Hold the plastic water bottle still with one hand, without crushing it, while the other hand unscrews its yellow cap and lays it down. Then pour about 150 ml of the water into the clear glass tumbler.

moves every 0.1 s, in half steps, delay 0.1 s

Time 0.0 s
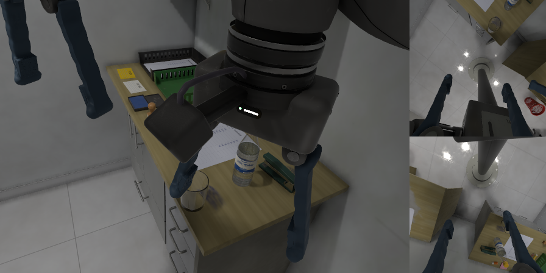C538 R513560291500600500414500550124e580516247 L457544324500600500587500450124e390505367

hold
R501502503499502502500
R504506508499504504500
R508512517499508509500
R514520526500514514500
R518528538498522521500
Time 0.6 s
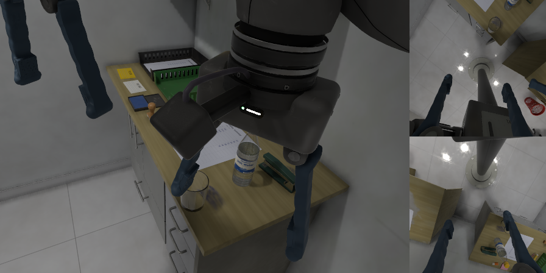C538 R513561293497600500415498553124e581519246 L457544324500600500587500450124e390505367

R523536549498528528500
R526542558498532532500
R529546565498534535500
R530548568498536535500
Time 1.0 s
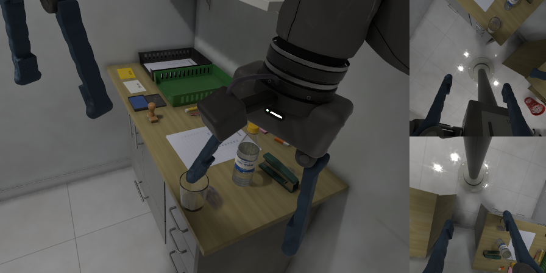C538 R517567302480598500427485566124e585530244 L457544324500600500587500450124e390505367

R531548569499538538500
R531548569499538538500
R533548570499538538500
R533548570497538537500
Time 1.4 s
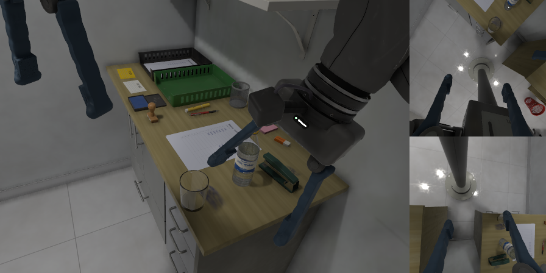C538 R522573311463593504443474578124e587543241 L457544324500600500587500450124e390505367

R533548570497538537500
R532548571497538537500
R532546571499538538500e494582491
R532546571500538536500
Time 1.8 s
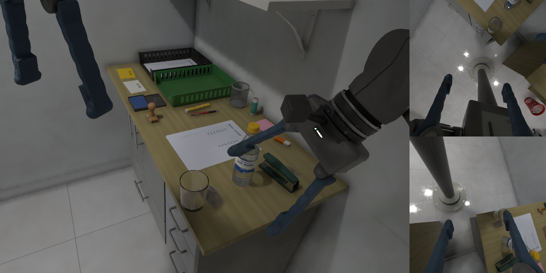C538 R527581323446584511467466588124e586555240 L457544324500600500587500450124e390505367

R535548571499538538500
R535548571499538538500
R535548571497538537500
R535546571497538537500
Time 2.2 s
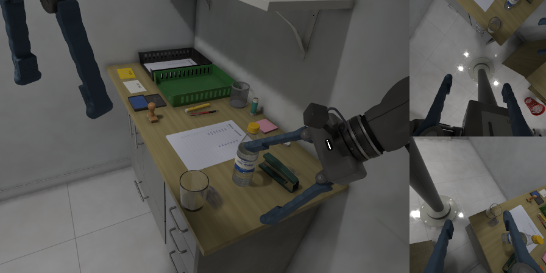C538 R532588334434571523492463593124e584566239 L457544324500600500587500450124e390505367

R535546571497538537500
R535546571499538538500
R535548571499538538500
R536546572499538538500
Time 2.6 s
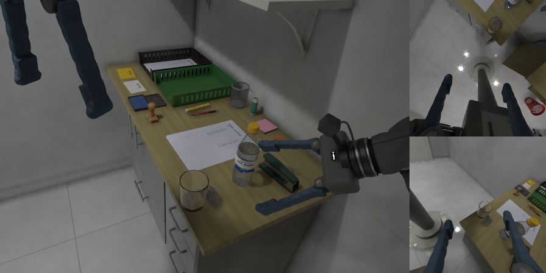C538 R537595345426557536518466592124e581576240 L457544324500600500587500450124e390505367

R536546572497540537500
R536546572497540537500
R536546572497538537500
R538548573497538537500
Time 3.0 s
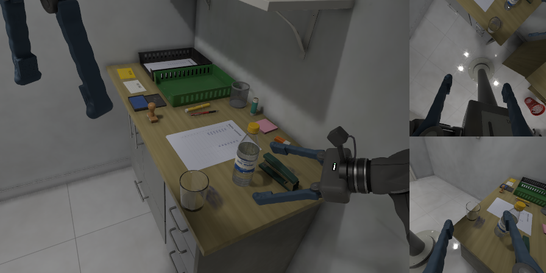C538 R543602356425543550543474586124e576585242 L457544324500600500587500450124e390505367

R538548573497538537500
R537548570497538537500
R536546569498538535500
R533542563500536533500
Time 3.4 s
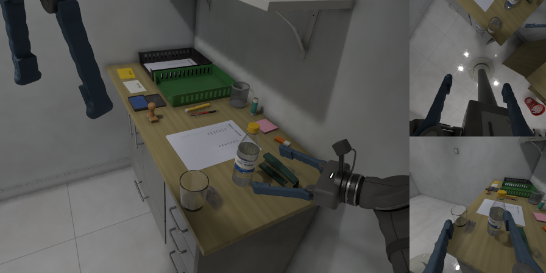C538 R548610368429529564563486576124e569593247 L457544324500600500587500450124e390505367

R528536555498532528500
R523528544499524523500
R518520531499518516500
R511514519
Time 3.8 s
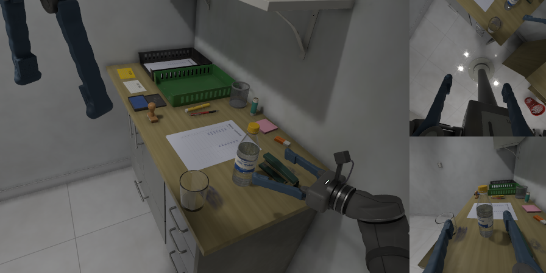C538 R553615376436519575576498565124e563597250 L457544324500600500587500450124e390505367

R507506512499506504500
hold
hold
hold
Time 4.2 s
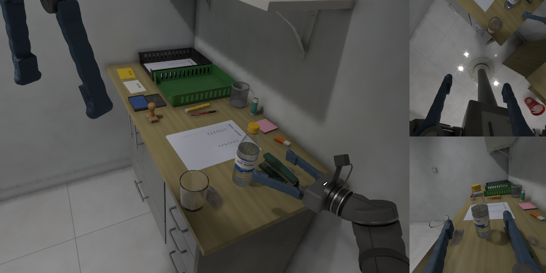C538 R554616378438518577578500562124e563598251 L457544324500600500587500450124e390505367

R499500502500502500482
R496504507
R488508514
R480516530
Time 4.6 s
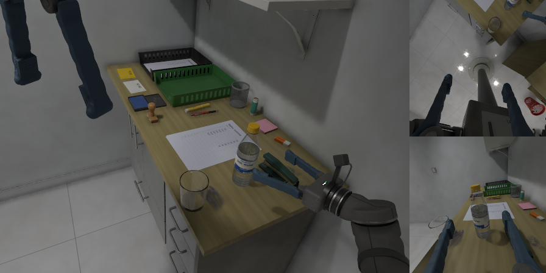C538 R553617379439518577579500562106e562598251 L457544324500600500587500450124e390505367

R470522545
R460530560
R454534570500500500478
R452536572
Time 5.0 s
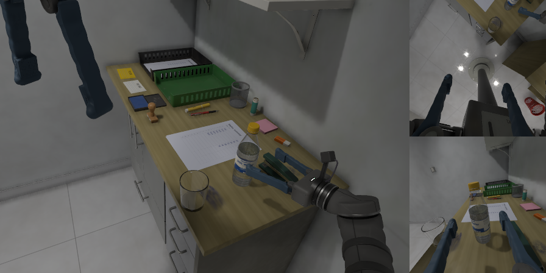C538 R548621387439517577578500562090e557597260 L457544324500600500587500450124e390505367

R453532567
R460524557
R467516546
R476510532
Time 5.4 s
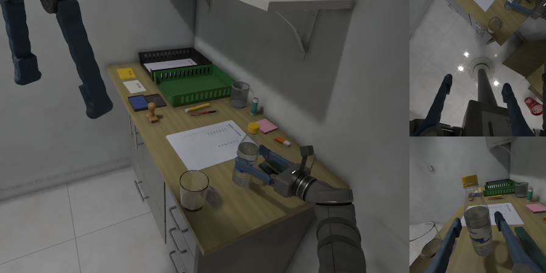C538 R541625396439517577578500562084e549592272 L457544324500600500587500450124e390505366

R486506522
R492504512
R496500507
hold
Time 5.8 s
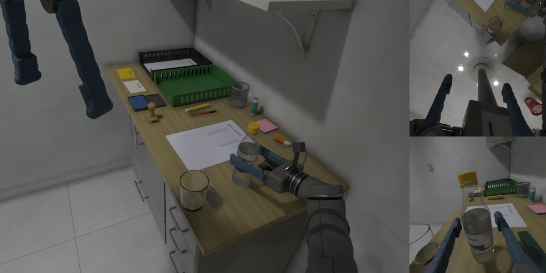C538 R539626399439517577578500562084e546590276 L457544324500600500587500450124e390505367

R500500500500500500469
hold
hold
hold
hold
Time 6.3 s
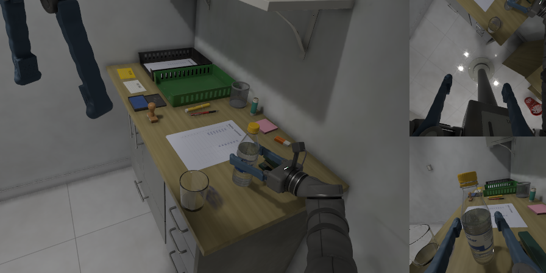C538 R539626399439517577578500562073e546590276 L457544324500600500587500450124e390505367

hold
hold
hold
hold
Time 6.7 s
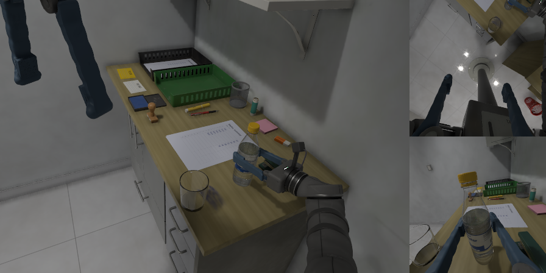C538 R539626399439517577578500562054e546590276 L457544324500600500587500450124e390505367

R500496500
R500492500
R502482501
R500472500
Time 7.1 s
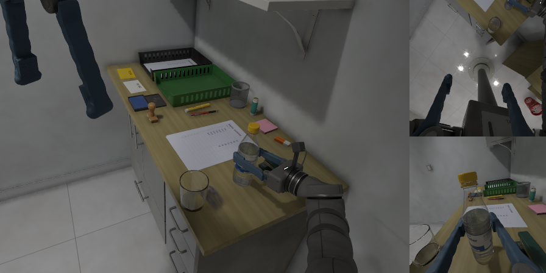C538 R539625399439517577579500562054e547591275 L457544324500600500587500450124e390505367

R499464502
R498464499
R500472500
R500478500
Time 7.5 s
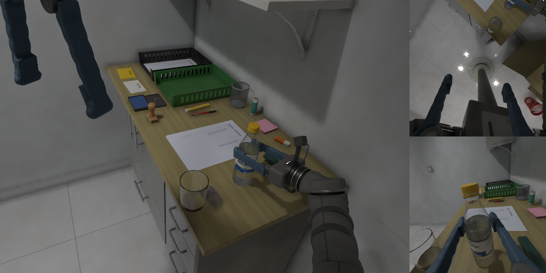C538 R539620399439517577578500562058e549591273 L457544324500600500587500450124e390505367

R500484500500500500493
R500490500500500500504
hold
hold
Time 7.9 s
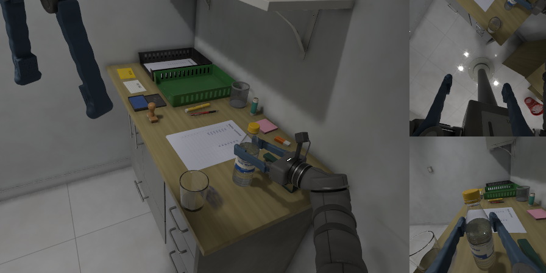C538 R539618399439517577578500562058e550591272 L457544324500600500587500450124e390505367

hold
hold
hold
hold
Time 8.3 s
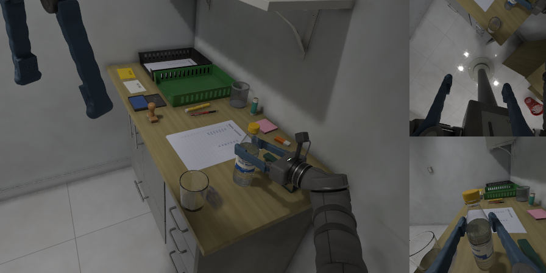C538 R539618399439517577578500562054e550591272 L457544324500600500587500450124e390505367

R500500500500500500520
hold
hold
hold
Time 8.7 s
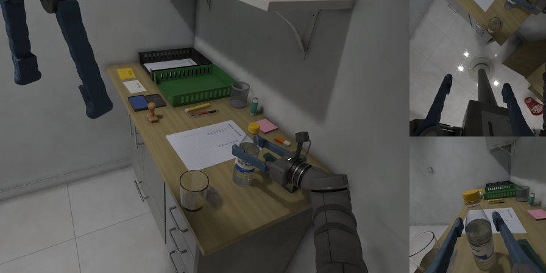C538 R539618399439517577578500562074e550591272 L457544324500600500587500450124e390505367

R500502500
R500506500
R500510500
R500518500
R501524498
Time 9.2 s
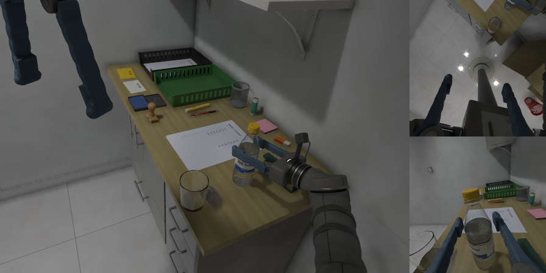C538 R539619399439517577578501562074e549591272 L457544324500600500587500450124e390505367

R501530498
R501532498
R500526500
R500520500
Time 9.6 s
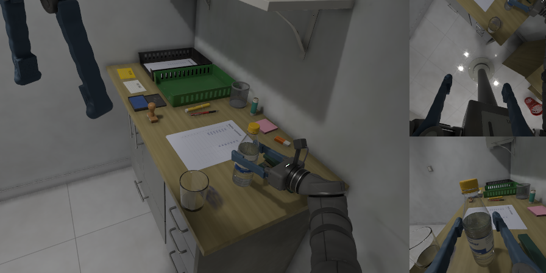C538 R539624399439517577578501562074e547591274 L457544324500600500587500450124e390505367

R500512500
hold
hold
R500500500500500500476
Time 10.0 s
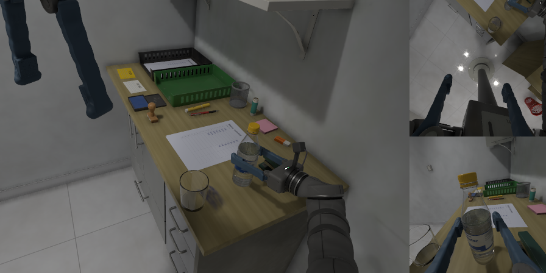C538 R539625399439517577578500562074e547590275 L457544324500600500587500450124e390505367

hold
R500500500
hold
hold
hold
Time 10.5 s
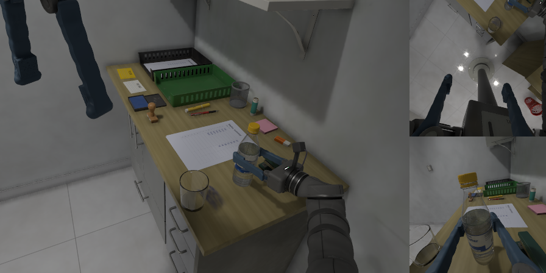C538 R539625399439517577578500562054e547590275 L457544324500600500587500450124e390505367

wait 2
R500498500500500500497
R500492500500500500497
R500484500
R500472500
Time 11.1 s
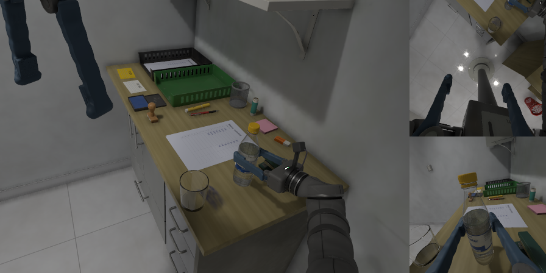C538 R539625399439517577578500562053e547591275 L457544324500600500587500450124e390505367

R500464500
R500462500
R501468498
R500474500
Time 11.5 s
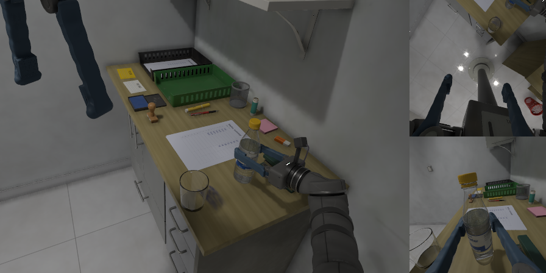C538 R539620399439517577578500562052e550592272 L457544324500600500587500450124e390505367

hold
hold
hold
hold
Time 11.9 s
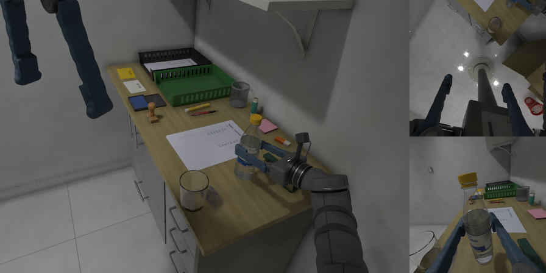C538 R539618399439517577578500562052e550592272 L457544324500600500587500450124e390505367

R499492494 L507504504500500500460
R499488487 L518510509500500500460
R497484469e518534454 L537522520500500500460
R493482450 L557532530
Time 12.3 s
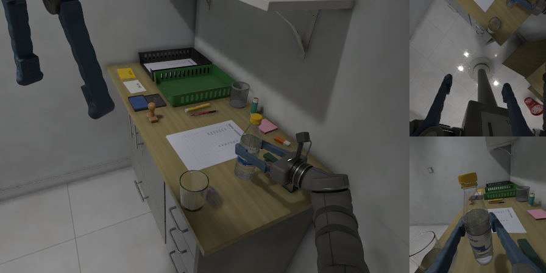C538 R539617398439517577578500562052e552593269 L458545325500600499587500450124e391506367

R491484427 L578544542500502500460
R486492409 L596554551501502498460
R484508401 L610562559
R483522402 L618568564
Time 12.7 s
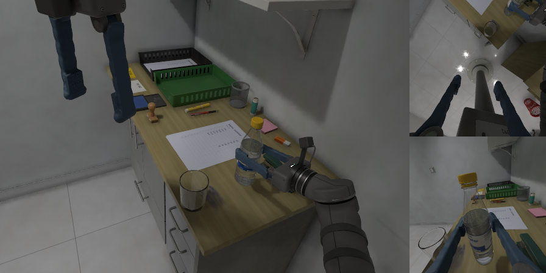C538 R538616385439518578579500561052e557602253 L472553333500600499586500449071e400509369

R485536418 L621570568503500499500
R490542436 L622572569
R492540458 L622572569
R495534475 L623572567501502498500
